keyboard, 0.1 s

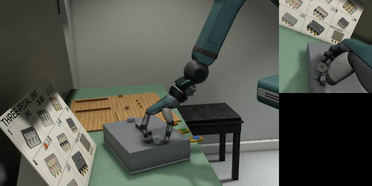R 38 392 894, -7 96 -29, -97 0 24, 34, tips 15 21 124, 23 71 125, 5 70 124. Base. Camera 1261, -1 27 96, 100 4 0

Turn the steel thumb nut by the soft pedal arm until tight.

> i3 q4 l1 z3
